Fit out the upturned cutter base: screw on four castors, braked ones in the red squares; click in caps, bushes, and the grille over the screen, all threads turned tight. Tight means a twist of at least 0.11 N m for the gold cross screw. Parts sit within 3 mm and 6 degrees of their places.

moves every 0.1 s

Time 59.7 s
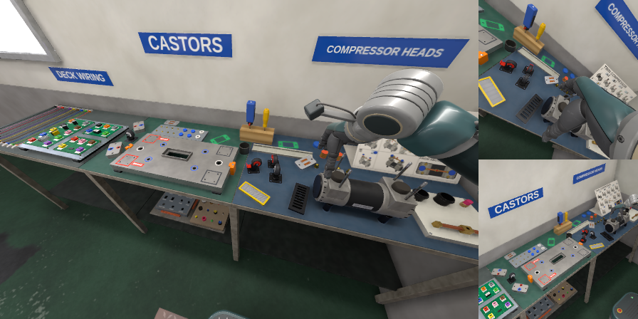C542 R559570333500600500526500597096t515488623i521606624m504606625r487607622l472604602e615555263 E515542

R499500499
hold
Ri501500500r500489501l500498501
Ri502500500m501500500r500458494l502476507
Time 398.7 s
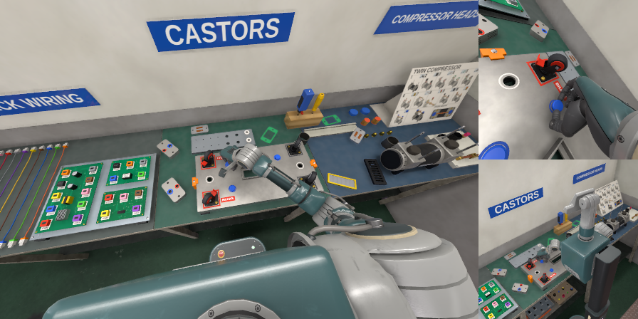C560 R489665341499600502436498577011t517528606i518564608m507543568r490541561l478540555e574623272 E490560

R501500499
hold
hold
hold
R501500500
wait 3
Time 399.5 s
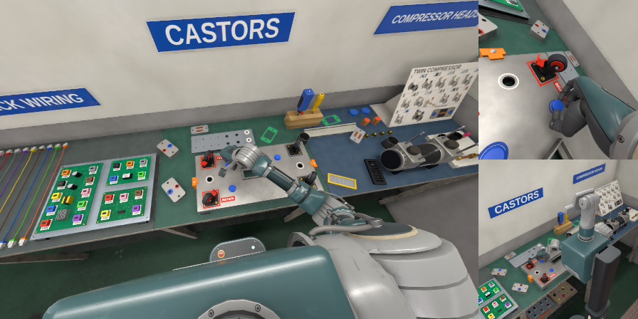C560 R489665341499600502436498577011t517528606i518564608m507543568r490541561l478540555e574623272 E490560

R502501500497500504500
R502501502494500508500
R503502503494500508500
R502503501496500506500
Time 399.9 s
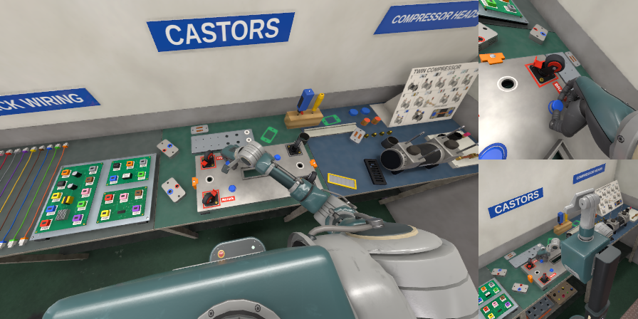C560 R489665342491599495436498577011t517528606i518564608m507543568r490541561l478540555e576623273 E490560

R502505499
R502506499
hold
hold
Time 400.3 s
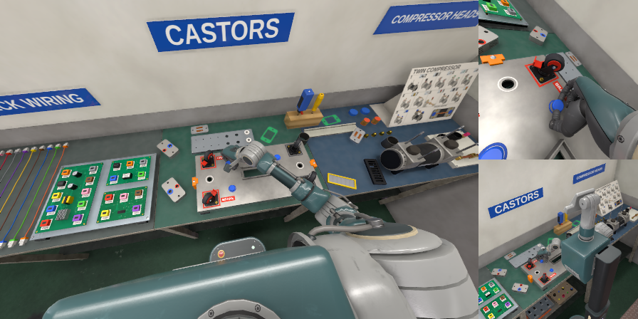C560 R489666342488599494436497577010t518528606i518563607m507543568r490541561l478540555e576623273 E490560

hold
R501501499
R502500499
R502498499
R502497498
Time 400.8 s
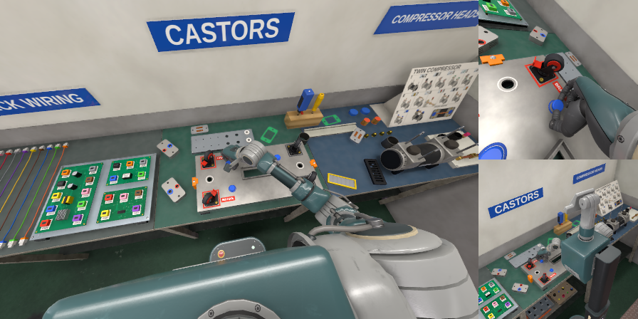C560 R489665342489599494436498577010t517528606i518563608m507543568r490541561l478540555e576622273 E490560

hold
hold
hold
R501501499497500497500
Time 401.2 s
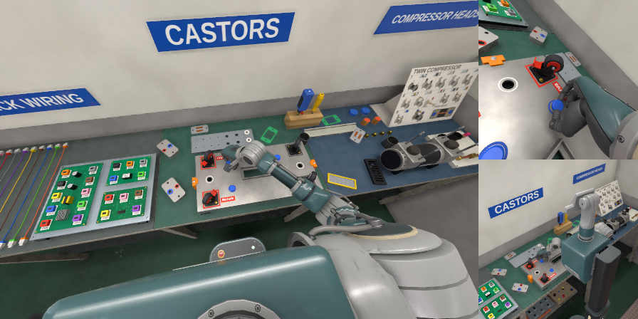C560 R489665342489599494436497577010t517528606i518563608m507543568r490541561l478540555e577622273 E490560

R501501499494499493500
R501501500493499492500
R501502500494499492500
R501503499
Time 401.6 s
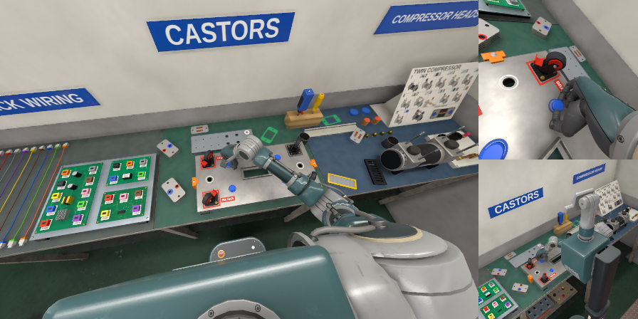C560 R489665341499599485436510576010t517528606i518564608m507543568r490541561l478540555e573621278 E490560

R501505499499500498500
hold
hold
Rt499500500
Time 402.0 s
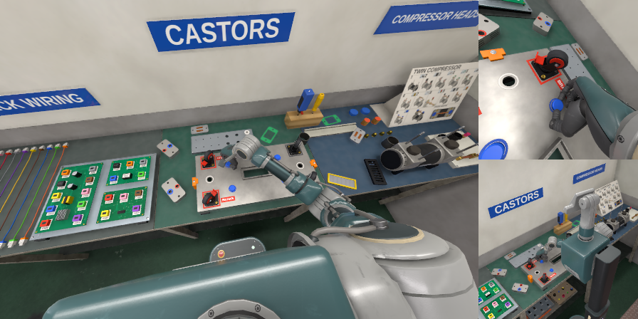C560 R489666341501599484436512576010t517528606i518564608m507543568r490541561l478540555e572622278 E490560

hold
Ri500497499
Ri500499500
Rt501500500i500501500
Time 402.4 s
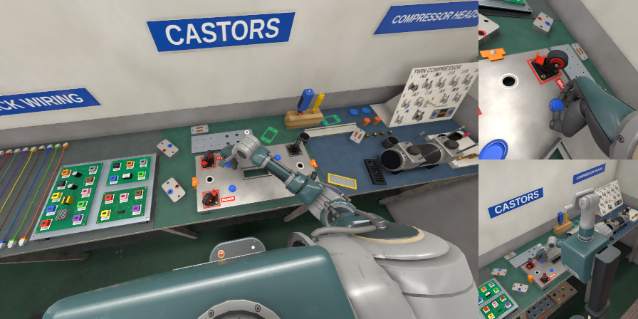C560 R489666341501599484436512576011t517528606i518564608m507543568r490541561l478540555e572622278 E490560

Rt500499500i500502500
Rt500497500i500502500
Rt500497500i500502500
Ri500502500
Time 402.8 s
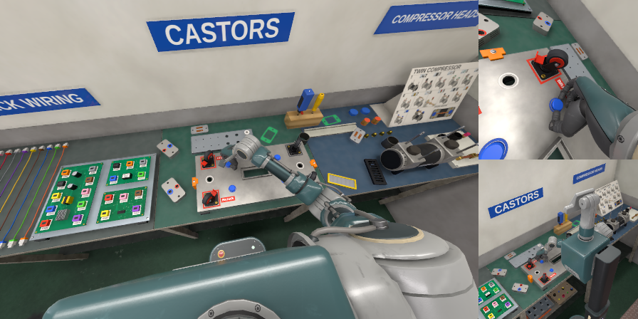C560 R489666341501599484436512576014t517526606i518567609m507543568r490541561l478540555e572622278 E490560

hold
Ri500502499m500500503r500500502l500500502
Ri499501499m500500504
Rm500500504
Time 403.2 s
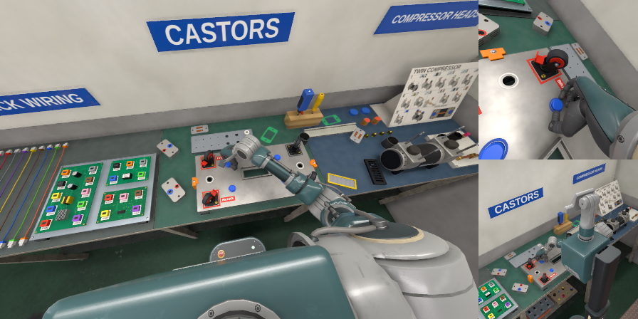C560 R489666341501599484436512576016t517525606i518569608m507543571r490541563l478540557e572622278 E490560

R501498499503500500500m500500503r500500502l500500502
R500495499507500500500
R500492498511500501500r500500502
R500491499512500501500l501499501
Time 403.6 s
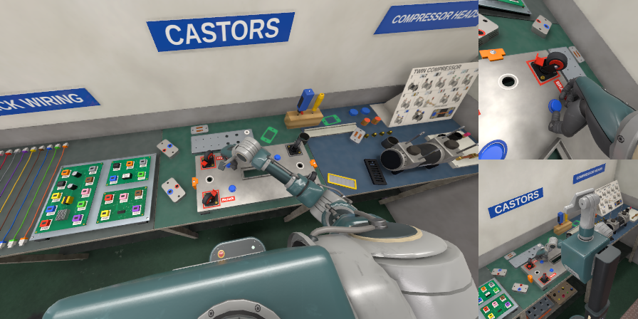C560 R489664341500600493436506577016t517525606i517569608m507543574r490541565l478540558e573622276 E490560

R500494499508500501500l501499501
hold
R501500500
hold
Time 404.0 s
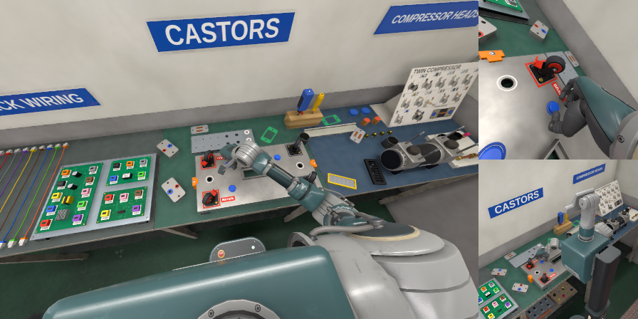C560 R489663342500600500436500577016t517525606i517569608m507543574r490541565l479539559e574622275 E490560

R502500499t500503500i500497500
R502501498t500505500i500495500
R502503499
Ri500495500
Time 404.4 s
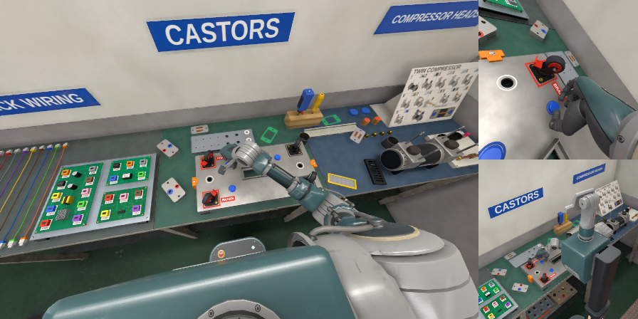C560 R489663342500600500436500577010t517529606i517565608m507543574r490541565l479539559e574622274 E490560

R501503499i500495500
R501502499t500501500i500495500
R501502499t500503500i500495500
R501502499t500504500i500495500
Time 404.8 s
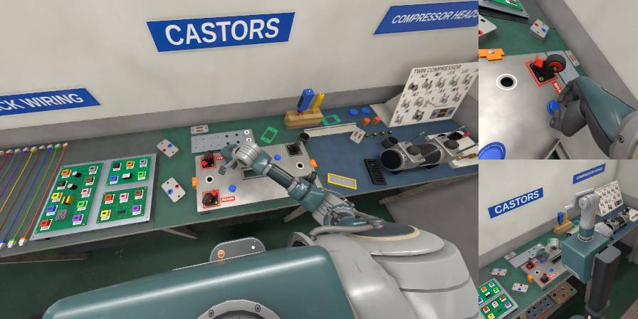C560 R489664342500600500436500577006t517531606i518560608m507543574r490541565l479539559e574623274 E490560

R501502499t500504500i500495500
R501502499t500503500i501495500
R501502499t500503500i501495499
R501503499t500503500
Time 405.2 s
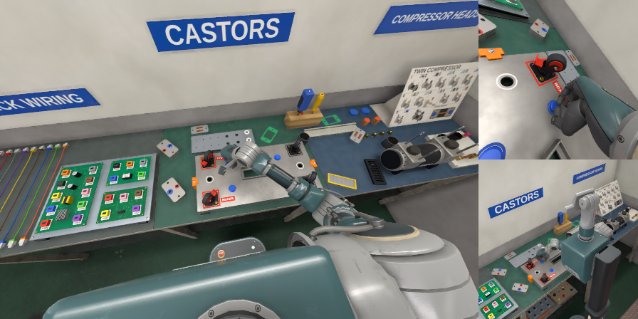C560 R489665342500600500436500577000t517536606i519553608m507543574r490541565l479539559e574623274 E490560

R502504498t500503500i500498500
R503508497t500503500
R504512496500500499500t500504500
R505516496
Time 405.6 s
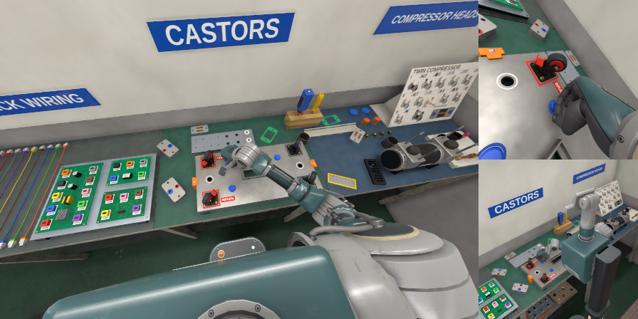C560 R489665342499600501436499577000t517539605i520551606m507543574r490541565l479539559e574623274 E490560

R505520495t501503501
R506523495
R506525494
R506525494
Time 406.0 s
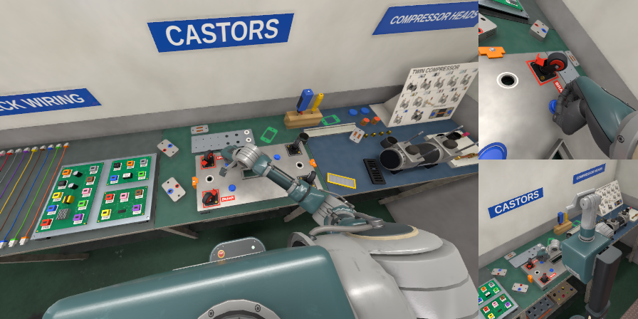C560 R489666343498600502436497577000t517541604i520552605m507543574r490541565l479539559e574623274 E490560

Rt501501502
hold
Rt501502500i500499501
R506524494t502507497i501494498m500500499r500500499l500500499
R505519495t501501501i500500501
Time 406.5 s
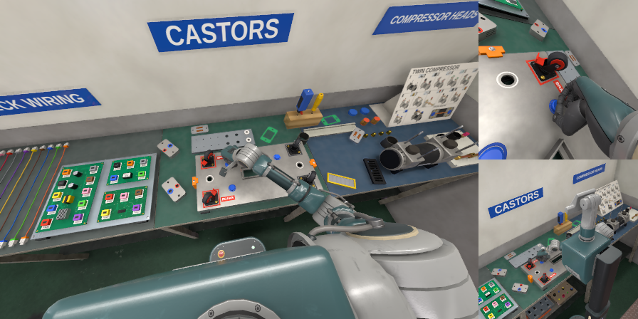C560 R489666343498600502436497577000t517541602i520552603m507543573r490541565l479539559e574623274 E490560

R505512496t500490504i498512504m499500500r500499500l500499500
R506501501t500481505i497520505r500500501l500500501
R507490507499498499500t499480505i496523505m500500501l500500501e501492514
R512482518500497500500t499481505i496520504
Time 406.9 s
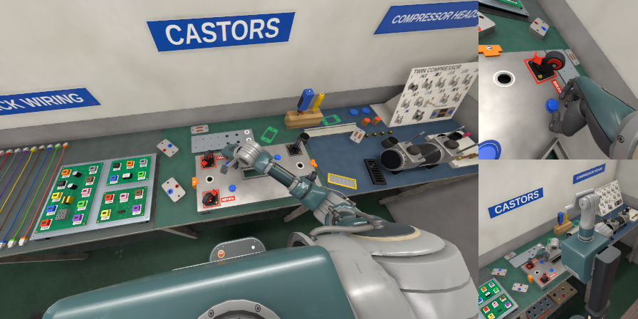C560 R491664344500600500435500576020t517523607i517573607m506543574r491540566l479539560e575622275 E490560

R517477526501495500500t500492500i499507500
R522482534501494500500t500499500i500499500
R526489539501493500500t500502499
R529497542501493501500
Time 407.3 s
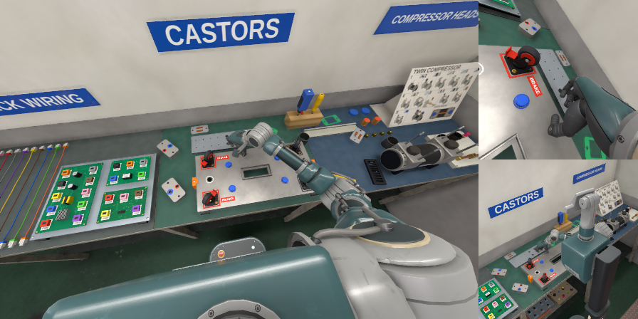C560 R499658359500600501428499570024t516519607i516574608m506543574r491541566l479539560e580615284 E490560

R529503542501493501500
R528511541501493501500
R525517538501492501500
R522524532501493501500
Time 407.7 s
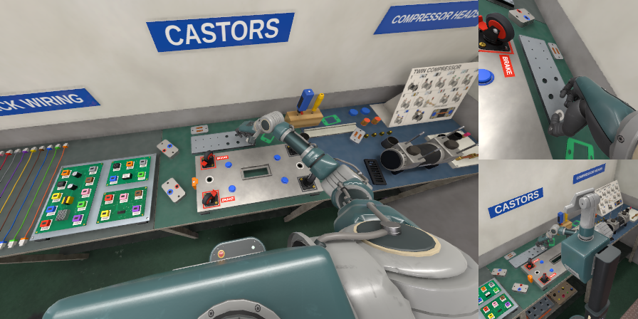C560 R509662375498600501421498562024t517520606i516574608m506543574r491541566l479539560e580609291 E490560

R518527525501495501500
R513527516501496500500
R508523509
R504518503
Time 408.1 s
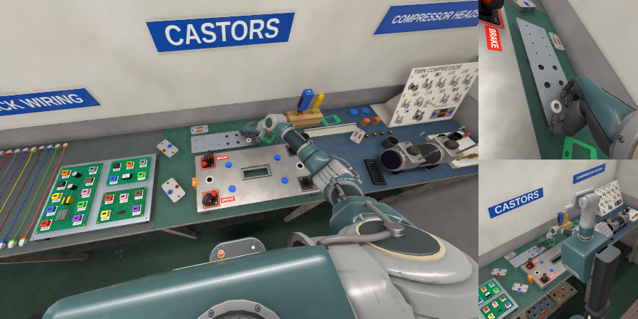C560 R513672382497600501418497558024t517520606i516574608m506543574r491541566l479539560e574609295 E490560

R502513500500500500500
R502508499
R501504499
Rt501500500
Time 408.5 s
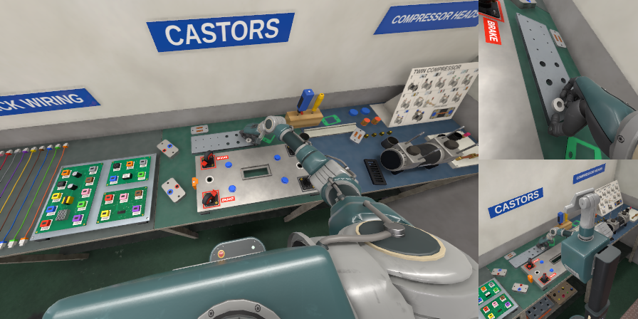C560 R514675382497600501418497558024t517520606i516574608m506543574r491541566l479539560e572610296 E490560

Rt500501500
R501502498t499499500i500499499
R501502498t500502500i501496499m500500499r500500499l500500499
Rt500505500i501494499m500500497r499500497l501500497
Rt500504500
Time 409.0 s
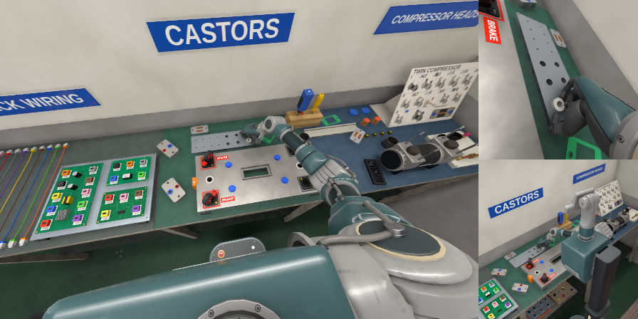C560 R514675382498600501418497558021t517521606i517570607m506543573r490541565l479539558e572610296 E490560

Rt500503500m500500497r500500497l501500497
Rt500503500i500498500m500500497r500500497l500500498
Rm500500497l500500498
Rm500500497r500501497l500501498
Rr500501498
Rt501501500i500499500r500501499
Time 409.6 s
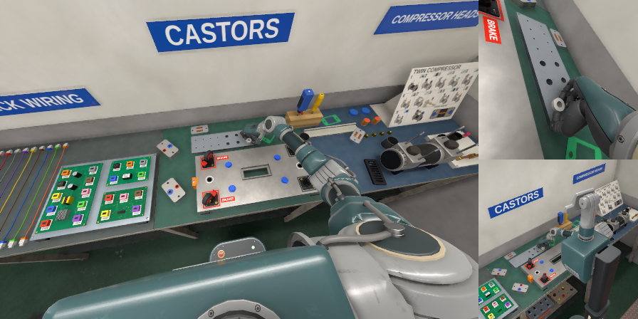C560 R514675382498600501418497558015t516526605i517567607m506543567r490541559l479540554e572610296 E490560

Ri500498500r500500501
Rm500500501l500500501
Rt500501501
hold
Ri500498500
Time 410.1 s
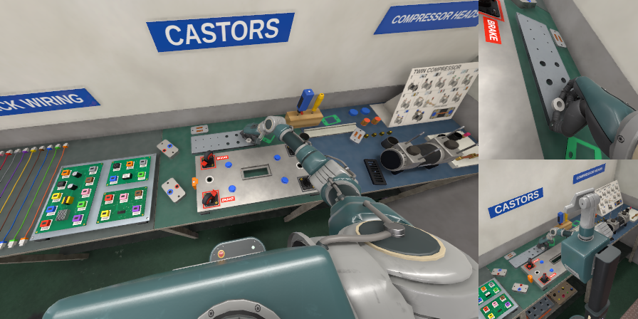C560 R514675382498600501418497558013t517527606i517567607m506543568r490541560l478540555e572610296 E490560

Rt500501500
hold
R501501499
hold
R501499499
R502497499
R502494499
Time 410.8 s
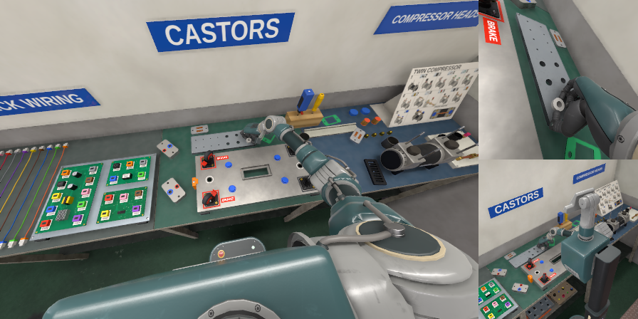C560 R514675382498600501418497558013t517527606i517567608m506543568r490541560l478540555e572609296 E490560

R500489498
R498484495
R494477490500501500500
R490473483
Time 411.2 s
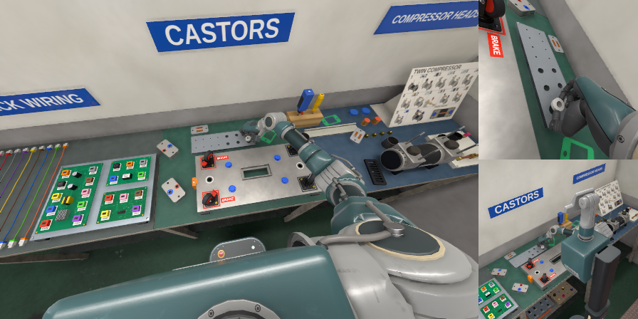C560 R512667380498600502419497558013t517527606i517567608m506543568r490541560l478540555e575608295 E490560

R483470476500502500500
R478471469500502500500
R474474464500503501500
R471477461500503501500
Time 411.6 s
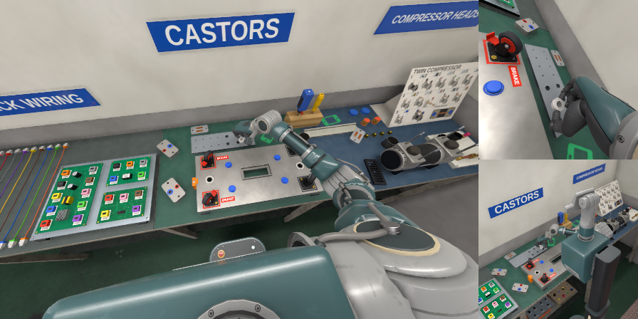C560 R503656367498600502421497561013t517527606i517567608m506543568r490541560l478540555e581609291 E490560

R469483458499503500500
R468486456499502500500
R467489456500502500500
R468489456500503500500
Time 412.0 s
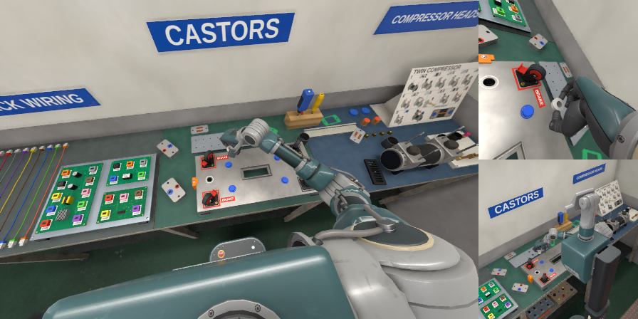C560 R491650352498600502423497564013t517527606i517567608m506543568r490541560l478540555e579613286 E490560

R468492456500503500500
R468496456500503500500
R469505458499503500500
R472513462
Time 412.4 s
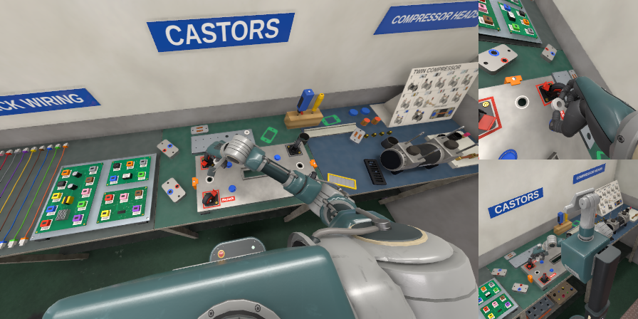C560 R476649333498600502426498568013t517527606i517567608m506543568r490541560l478540555e572620282 E490560

R477524468500502500500
R482530474500502500500
R488531481500502500500
R493526488
